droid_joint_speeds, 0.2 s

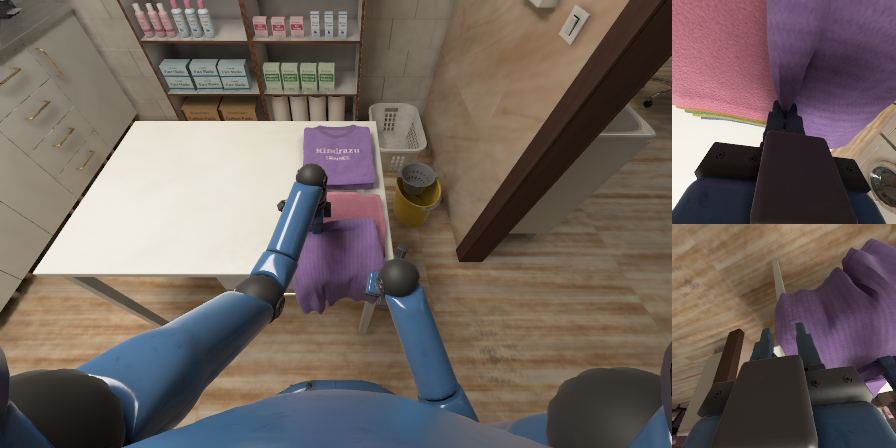R joints -21 -11 127 -5 -103 -149, 384 -121 858, 24 0 -97, 20 98 5, 34. L joints -17 33 68 0 -101 -73, 601 59 845, 0 0 -100, -100 0 0, 8. Torso joints 667. Base. Head 0 55. Camera 102 0 1582, 57 0 -82, 0 -100 0

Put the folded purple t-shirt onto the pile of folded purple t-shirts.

[0.00, 0.00, 0.00, 0.00, 0.00, 0.00, 0.64, 0.00, 0.00, 0.00, 0.00, 0.00, 0.00, 0.93, 0.000, 0.000, 0.000, 0.00, 0.00, 0.00]
